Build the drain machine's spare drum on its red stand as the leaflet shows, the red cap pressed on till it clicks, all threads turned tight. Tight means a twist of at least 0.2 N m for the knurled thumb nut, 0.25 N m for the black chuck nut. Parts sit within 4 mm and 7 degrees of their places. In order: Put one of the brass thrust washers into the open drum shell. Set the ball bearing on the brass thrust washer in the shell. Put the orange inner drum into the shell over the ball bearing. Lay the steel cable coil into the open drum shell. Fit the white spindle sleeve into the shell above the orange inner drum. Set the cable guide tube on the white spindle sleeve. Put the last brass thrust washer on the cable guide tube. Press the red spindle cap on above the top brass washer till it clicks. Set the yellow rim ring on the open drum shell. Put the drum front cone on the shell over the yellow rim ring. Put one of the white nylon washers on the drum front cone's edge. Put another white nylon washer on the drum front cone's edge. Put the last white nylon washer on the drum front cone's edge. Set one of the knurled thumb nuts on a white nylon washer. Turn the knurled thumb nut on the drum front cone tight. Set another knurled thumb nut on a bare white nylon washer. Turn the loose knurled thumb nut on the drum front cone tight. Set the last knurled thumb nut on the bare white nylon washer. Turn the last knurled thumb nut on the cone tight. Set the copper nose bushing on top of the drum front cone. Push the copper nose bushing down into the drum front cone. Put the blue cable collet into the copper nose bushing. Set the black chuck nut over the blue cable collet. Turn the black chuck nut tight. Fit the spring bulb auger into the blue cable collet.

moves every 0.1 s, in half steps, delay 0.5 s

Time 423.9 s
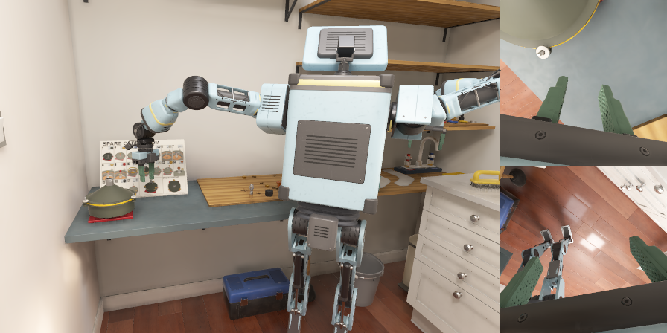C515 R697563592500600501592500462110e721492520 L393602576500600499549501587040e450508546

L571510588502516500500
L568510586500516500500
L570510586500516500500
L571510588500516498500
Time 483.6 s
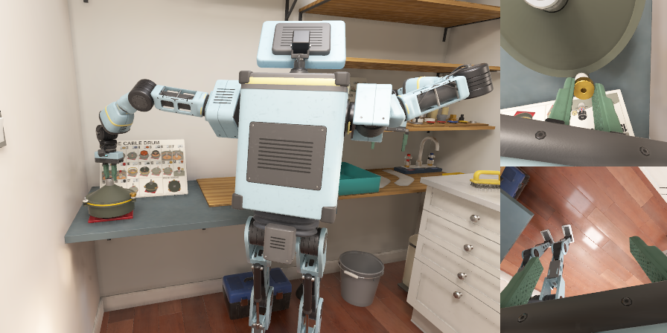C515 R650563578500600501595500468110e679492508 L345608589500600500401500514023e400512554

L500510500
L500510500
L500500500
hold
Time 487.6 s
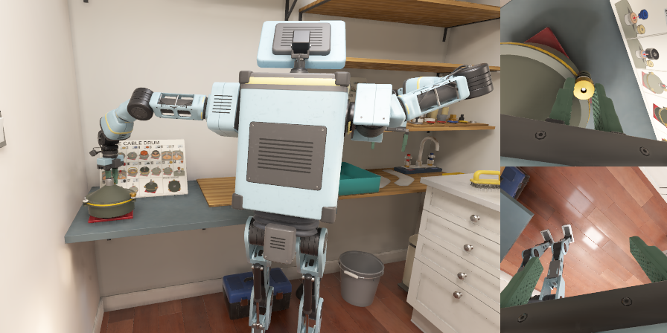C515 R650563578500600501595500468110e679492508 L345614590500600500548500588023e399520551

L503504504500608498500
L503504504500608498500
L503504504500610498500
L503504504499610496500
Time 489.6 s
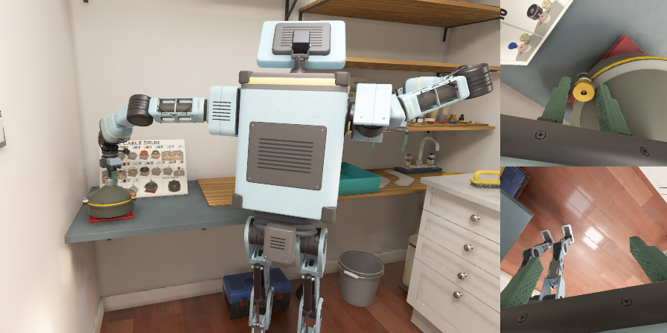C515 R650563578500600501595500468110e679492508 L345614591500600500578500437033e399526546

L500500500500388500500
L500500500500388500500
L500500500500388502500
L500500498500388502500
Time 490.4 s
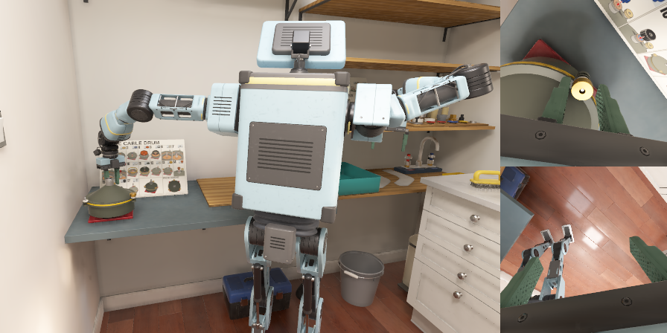C515 R650563578500600501595500468110e679492508 L345614591500600500554500584033e399521550

L500500500500388502500
L500500500500388500500
L500500500500388500500
L500500498500388502500
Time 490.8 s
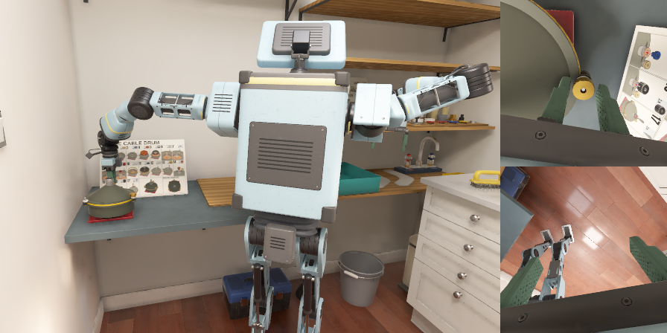C515 R650563578500600501595500468110e679492508 L345614590500600500474500597033e399519552

L500500498500388502500
L500500500500404502479
L500500500500480500500
L500500502500564498500
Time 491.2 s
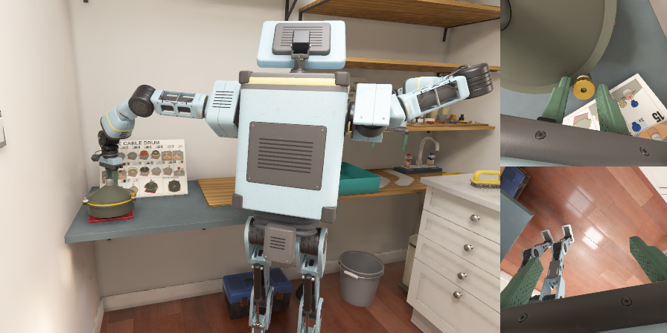C515 R650563578500600501595500468110e679492508 L345614591500600500411500546033e399517555

L500500502500604498500
L500500502500606500500
L502500502500582498500
L502500502500554498500
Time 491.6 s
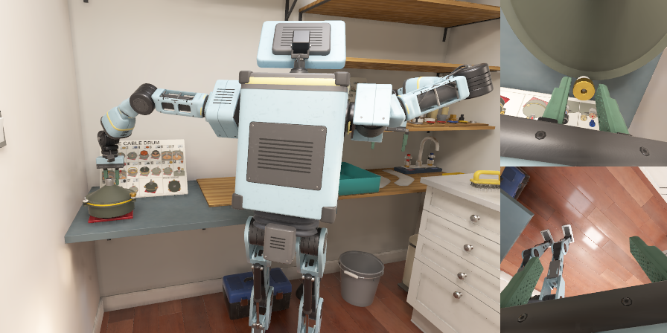C515 R650563578500600501595500468110e679492508 L345614590500600500405500469026e400515558

L502500502500540498500
L502500502500538498500
L502500502502538498500
L502500502500542498500
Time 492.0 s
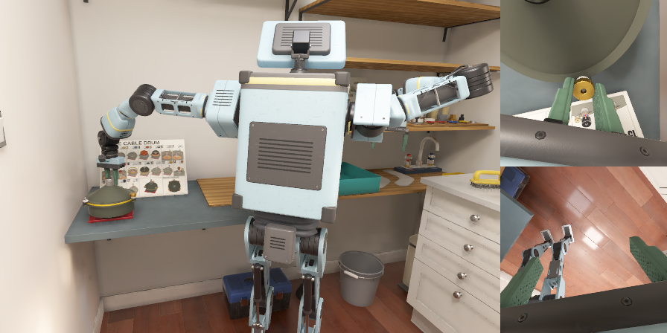C515 R650563578500600501595500468110e679492508 L345614590499600499404499529025e399517556

L502500502500568498500
L502500502500596498500
L502500502500608498500
L502500502500612498500
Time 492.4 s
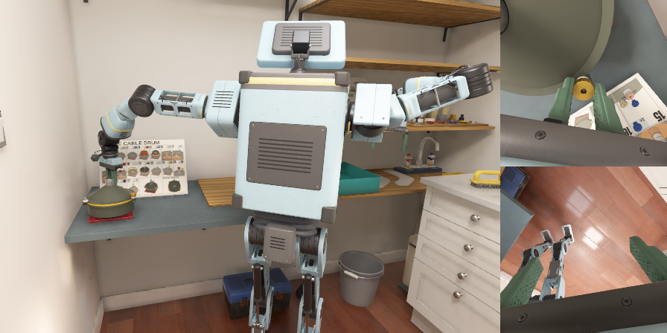C515 R650563578500600501595500468110e679492508 L345614590499600499420500560025e399517555

L502500502499612496500
L502500502498608498500
L502500502498582498500
L502500502500552498500
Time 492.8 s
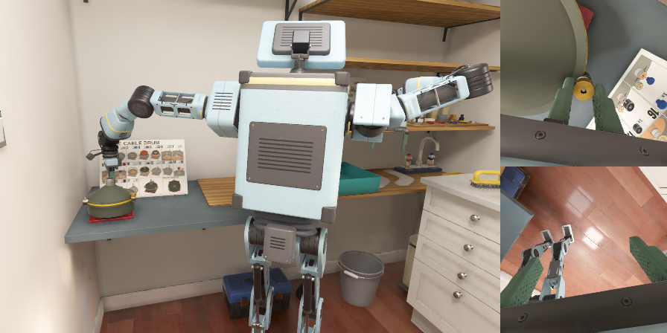C515 R650563578500600501595500468110e679492508 L345614590499600500459500591025e399518553

L502500502500540498500
L502500502500538500500
L502500502500536500500
L502500502500542498500
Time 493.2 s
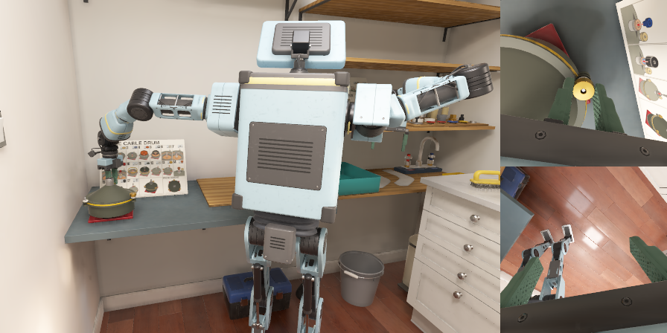C515 R650563578500600501595500468110e679492508 L345614590500600500538500592025e399521550

L502500502500568498500
L502500502500596498500
L502500502500608498500
L503500504500612498500
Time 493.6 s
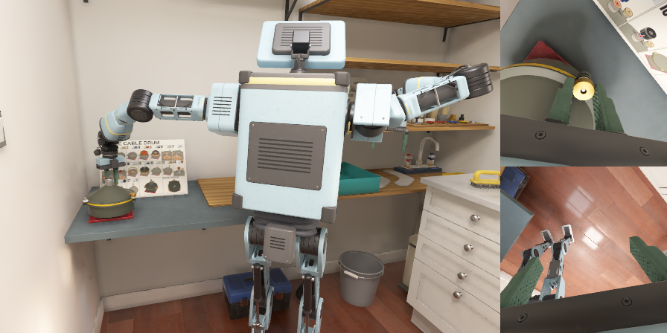C515 R650563578500600501595500468110e679492508 L345614590500600500568500574025e399522549

L503500504500612498500
L503500504500612498500
L503500504500612498500
L503500504499608496500
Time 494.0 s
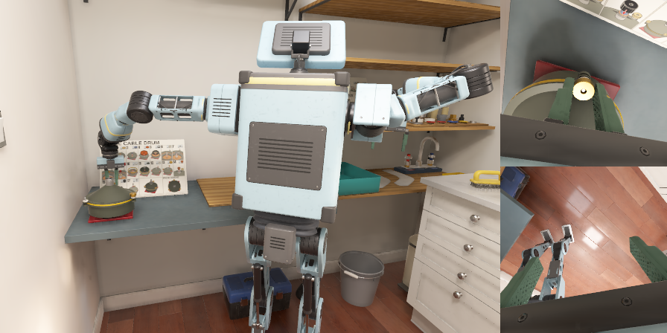C515 R650563578500600501595500468110e679492508 L345614590500600500595500533025e399523548

L503500504499582496500
L503500504500554498500
L503500504500542498500
L503500504500538498500
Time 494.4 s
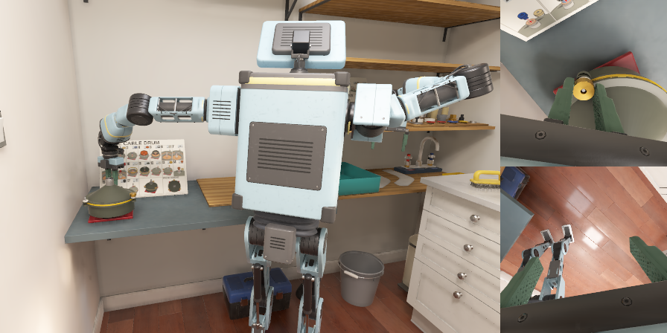C515 R650563578500600501595500468110e679492508 L345614590499600499588501452025e398525546

L503500504500536498500
L503500504500542498500
L503500504500568498500
L503500504500588498500
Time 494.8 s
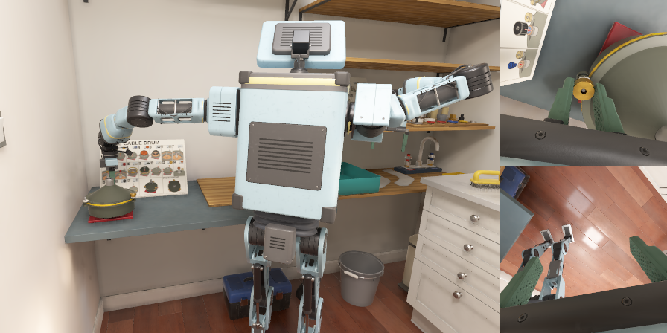C515 R650563578500600501595500468110e679492508 L345614590499600499544500410025e399527545

L503500504500562498500
L503500504500524500500
hold
hold
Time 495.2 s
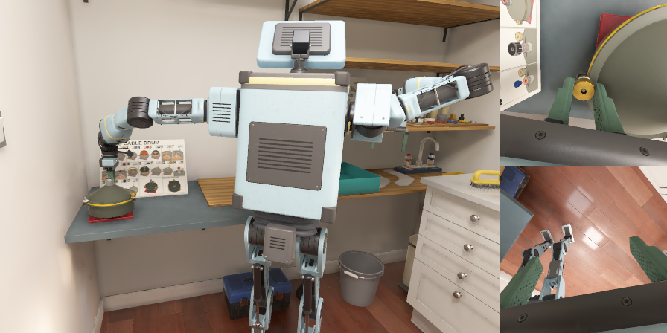C515 R650563578500600501595500468110e679492508 L345615590500600500516500401025e399528545

L500500500500500500500
hold
hold
hold
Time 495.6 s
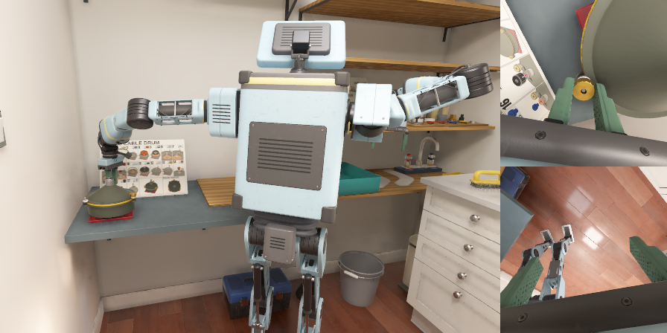C515 R650563578500600501595500468110e679492508 L345615590499600500474499403025e399529544

L500500502500454500510
L501500504500406500508
L501500504500388500500
L500500500500388500500
L500500498500388502500
L500500498500388502500
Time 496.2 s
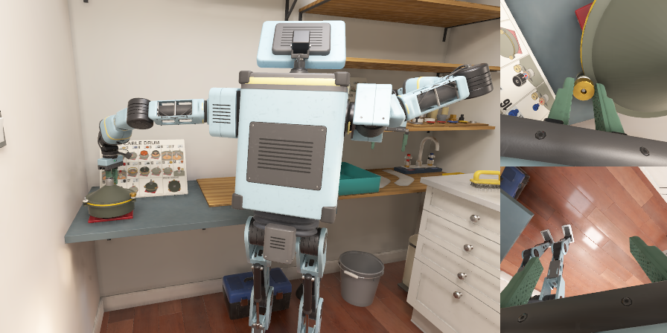C515 R650563578500600501595500468110e679492508 L345615590499600500477500403025e399529544

L500500500500388502500
L500500500500388500500
L500500500500388500500
L500500500500388502500
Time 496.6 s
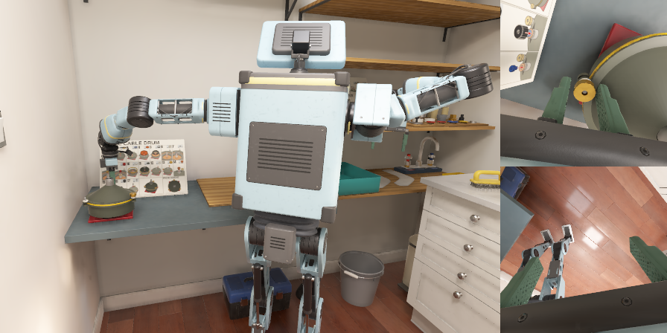C515 R650563578500600501595500468110e679492508 L345615591500600500555500417033e399527546

L500498500500388502500
L500500500500388500500
L500500498500388500500
L500500500500388502500
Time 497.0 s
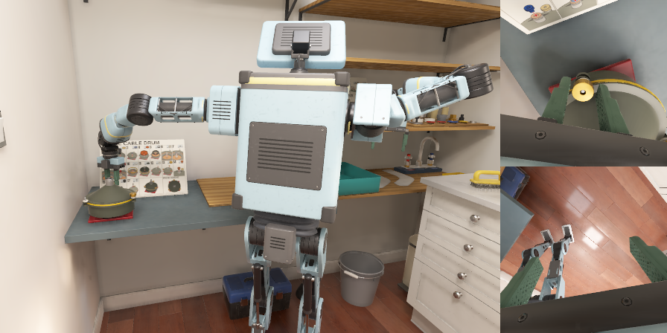C515 R650563578500600501595500468110e679492508 L345615590500600500599500485033e398525547

L500500500500388502500
L500500500500388500500
L500500498500388500500
L500500500500388502500
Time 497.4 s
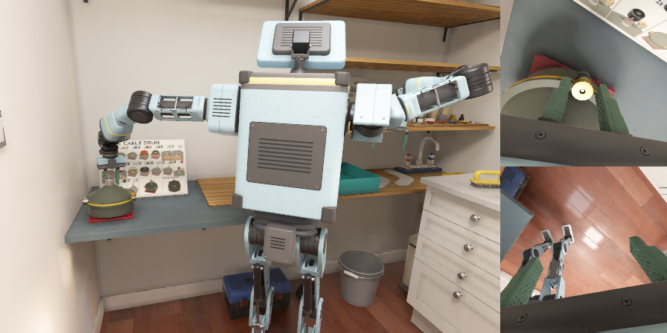C515 R650563578500600501595500468110e679492508 L345615590500600500578500563033e399523549

L500500500500390502500
L500500500500388502500
L500500500500386502500
L500500500500388500500
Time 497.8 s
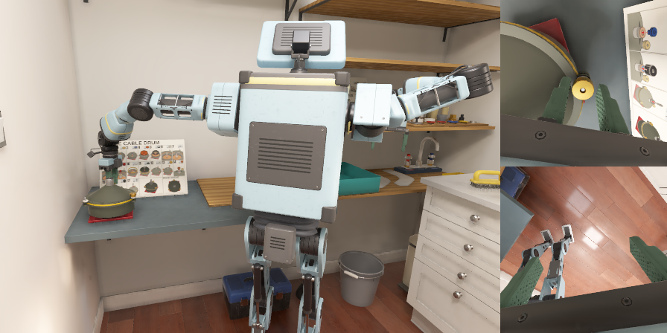C515 R650563578500600501595500468110e679492508 L345615590500600500505500600033e399521551

L500500498500388500500
L500500498500388502500
L500500500500390502500
L500498500500404502479
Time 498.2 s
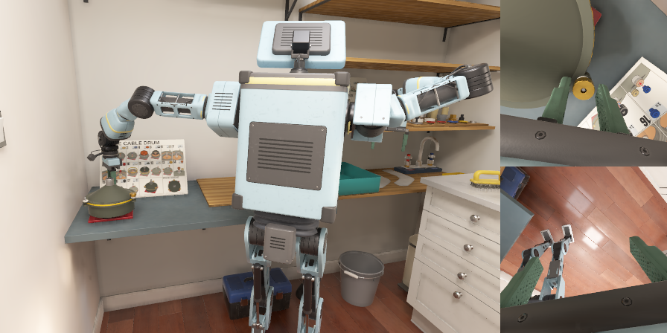C515 R650563578500600501595500468110e679492508 L345615590500600500430500571033e399519553

L500498500500480500500
L500500500500564500500
L500500500500604498500
L500500500500612498500
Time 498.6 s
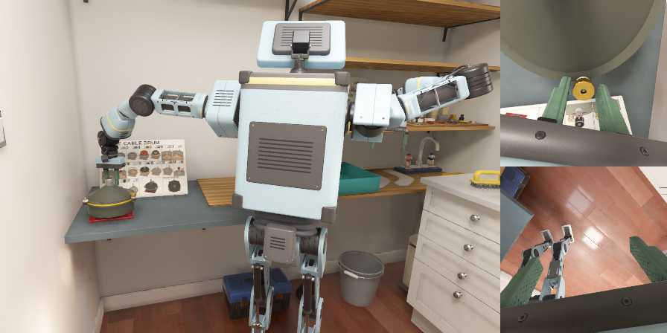C515 R650563578500600501595500468110e679492508 L345615590500600500400500496033e399517556

L500500502500612498500
L500500502500612498500
L502500502500612498500
L502500502500614498500
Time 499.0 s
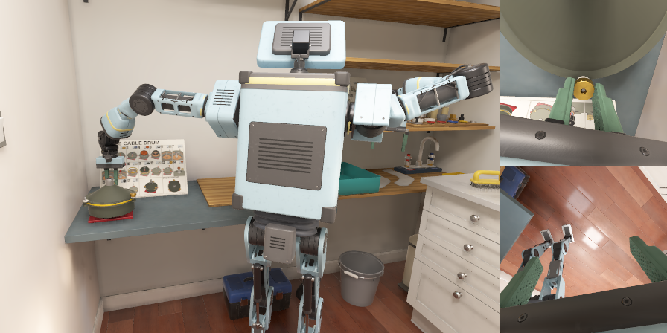C515 R650563578500600501595500468110e679492508 L345614590500600500400500500023e399516557

L502500502499612496500
L502500502499612496500
L502500502500614498500
L502502502500608498500
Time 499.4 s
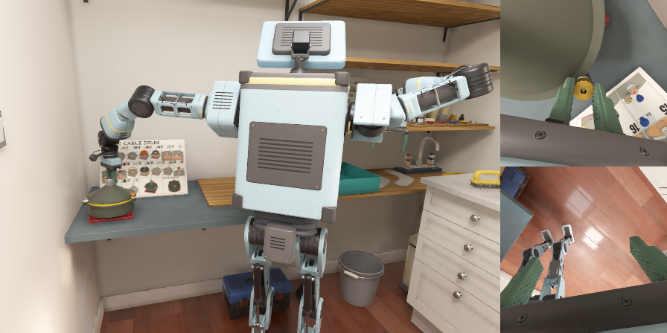C515 R650563578500600501595500468110e679492508 L345614590499600500432500574023e399518554

L502502502500582498500
L502500502500554498500
L502500502500540498500
L502500502500536498500
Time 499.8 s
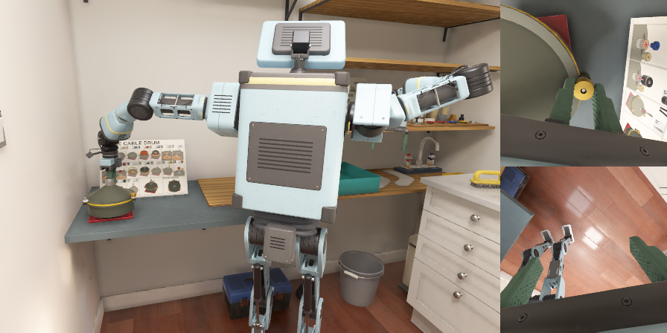C515 R650563578500600501595500468110e679492508 L345614590500600500509500600023e399520551

L502500502500536498500
L502500502500542498500
L502500502500568498500
L502502502500596498500
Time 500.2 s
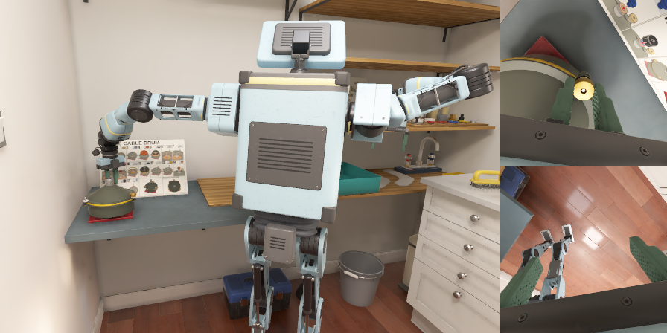C515 R650563578500600501595500468110e679492508 L345614590500600500560500580023e399522549

L502502502500608498500
L502502502500610498500
L502502502500612498500
L502502502500614498500
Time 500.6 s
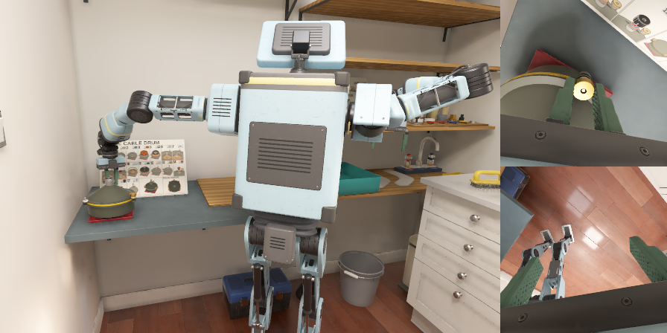C515 R650563578500600501595500468110e679492508 L345614590500600500582500557023e398523549

L502502502500614498500
L502502502500612498500
L500502502499612496500
L500502502497612496500
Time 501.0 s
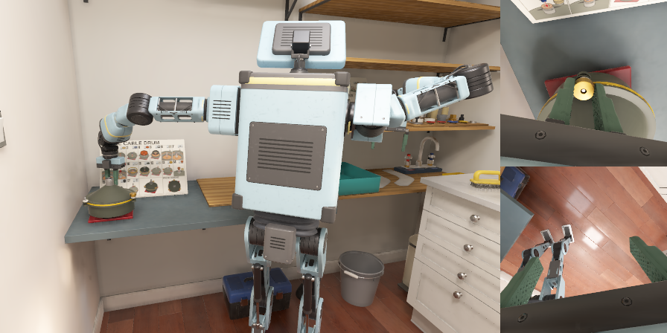C515 R650563578500600501595500468110e679492508 L345615590499600500598501482023e398525547

L501500504500612498500
L501500504500602500510
L501500504500550500500
L501500504500496500500
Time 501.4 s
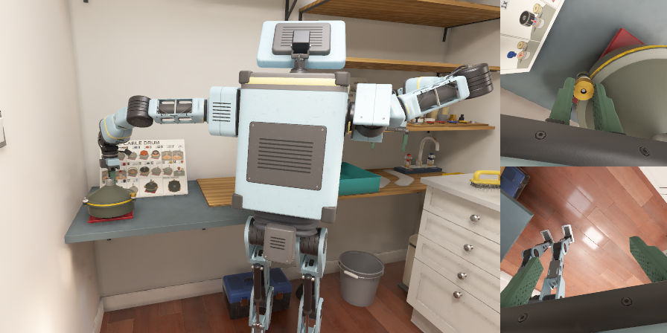C515 R650563578500600501595500468110e679492508 L345615590499600500552501415023e399527545

L501500504500468500500
L501500504500462500500
L500500498500460500500
L500500498500456500500
